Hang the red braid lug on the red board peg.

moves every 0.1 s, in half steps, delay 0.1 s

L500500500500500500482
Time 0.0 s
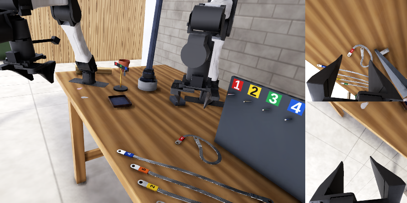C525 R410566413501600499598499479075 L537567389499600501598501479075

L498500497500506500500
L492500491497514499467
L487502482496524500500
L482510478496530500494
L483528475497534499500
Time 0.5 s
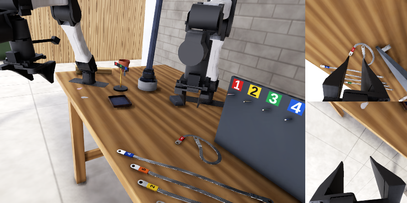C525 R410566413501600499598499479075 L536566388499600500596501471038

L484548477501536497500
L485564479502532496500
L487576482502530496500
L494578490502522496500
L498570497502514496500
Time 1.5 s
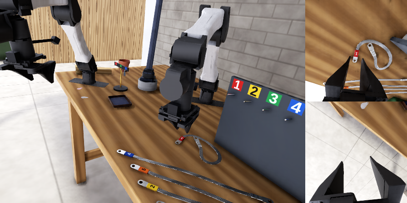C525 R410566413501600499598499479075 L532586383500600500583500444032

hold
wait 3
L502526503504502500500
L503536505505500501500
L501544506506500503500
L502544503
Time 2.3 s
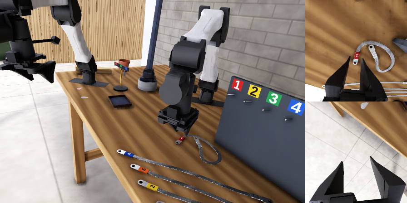C525 R410566413501600499598499479075 L532589384499600502583502444032

L503538501
L505530501
L505524501
L503522501503500501496
L501518502
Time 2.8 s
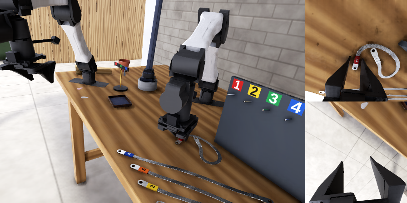C525 R410566413501600499598499479075 L532594384498600502583503444032

L502518503503502501495
hold
L504520502503500501495
hold
L504520502503502501495
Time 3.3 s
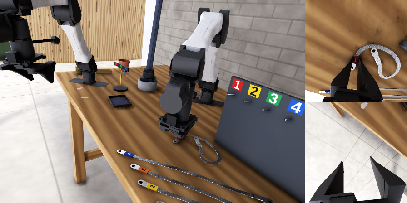C525 R410566413501600499598499479075 L532594384497600503583504444018

hold
L502518503503500501496
hold
hold
L502520503503500501505
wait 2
R499504494499490503500 L484504512503498501500
R499508487499478505494 L465490523503494501500
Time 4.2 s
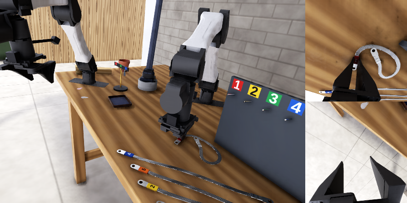C525 R410566413501600499598499479075 L532594384498600502583503444012

R500510484500466507500 L446478534501490502500
R503510482501460509496 L430468539499488503500
R504510479502458511500 L421462539496488505500
R505508476502458511496 L420462537494486506500
R505508476501458509500 L428476535496488505500
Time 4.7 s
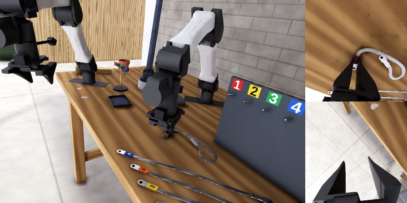C525 R411567411497600499600503505065 L521592392499600505587503450012

R505508476501456509496 L439492534499488503500
R506506478502456511500 L454506532500492500500
R506506475502456511496 L466518529502494499500
R508506474502456511500 L479526519502496499500
R509506472503458510496 L492532514
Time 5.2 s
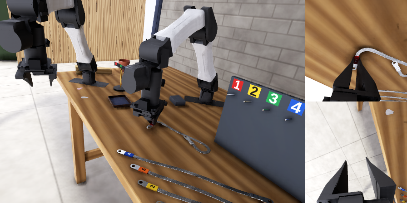C525 R413568407491600499591509540053 L508591400497600502590504457012

R511504471503458510500 L500530512
R511504471503458510497 L502526508
R511504475503460510500 L500520504503498498500
R510504478502464508500 L499516505503498498520
R508504482501472506500
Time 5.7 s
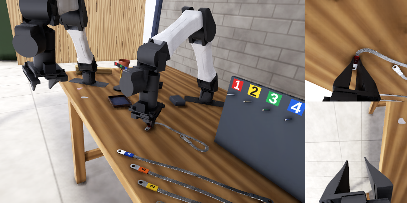C525 R416569403486599498574512566046 L507594401497600502591504458012

R505504485501480506500
R503504489
hold
R499506491
hold
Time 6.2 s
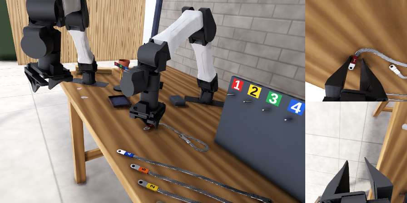C525 R418569401483599497562513577046 L508594400499600502591502458032

R502506492499496503497 L491514508
R514506485500486504500 L491498505504500502500
R531508477502476508500 L495478503
R546510468503468510500 L505452504502498503500
R554510466502462511496 L516430507499496505500
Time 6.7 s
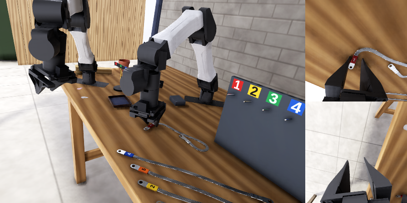C525 R422569399481598496554514583043 L509592401500600503591501458032

R558508468503460510500 L538416513498492508500
R560506472503458510500 L559412519496488509500
R563508473504458511500 L583426535495486507500
R565508476503460512496 L597442552496488505500
R568508477503460512500 L602460563498486504500
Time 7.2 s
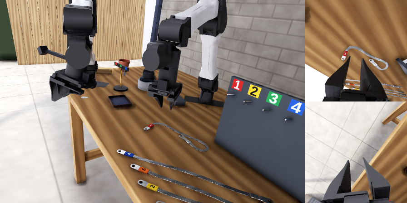C525 R435570393478597491526515595039 L519577403496600499594504465032

R571508482504460511500 L600474564498484504500
R573510483504458511500 L603484565498478504500
R575510489503458512500 L605492561498474504500
R576510495504458514500 L602498552498468504500
R577510497504460514497 L591504542499464503500
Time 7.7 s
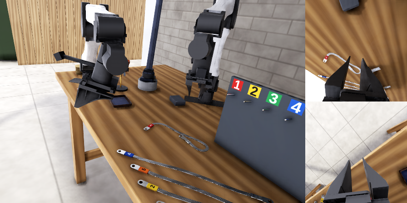C525 R453572389475595485492514599035 L545570417494600494598505482032

R580512498503460512500 L581504536501460502500
R580512502501460513500 L571502530504460502500
R581512504501458513500 L565496520504460502500
R584512504501458513500 L561494509502462503500
R585512506501460513500 L555490503499464503500
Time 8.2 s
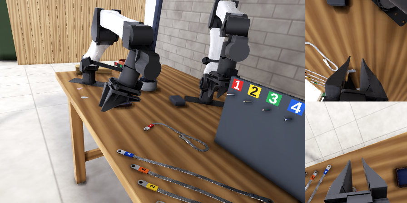C525 R474574390472593477456509590032 L566570422497600491598505519032

R588512511501460513500 L549490501498468501500
R586510517501458513500 L534488503498476501500
R584512521499458514500 L523488503498484504500
R585516522498460513500 L513488502497492502500
R586524524497462511500
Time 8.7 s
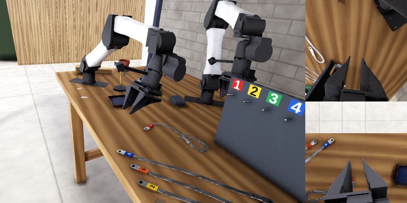C525 R494576394473591468429503570032 L576570422498599490592506540032

R568536521497470511500
R545548518499478510500 L498492501498500501500
R523548512
R507540505500494504500
R503530501
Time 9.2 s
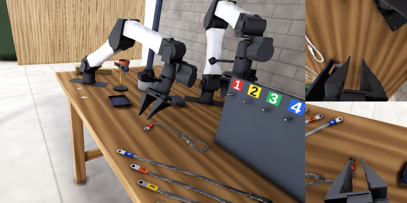C525 R506582398475589463417500556032 L576570422498599489591506540032

R502522499
hold
hold
R502506496
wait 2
R515506503494500497500
R527504507489502490500
R534510510488502488500
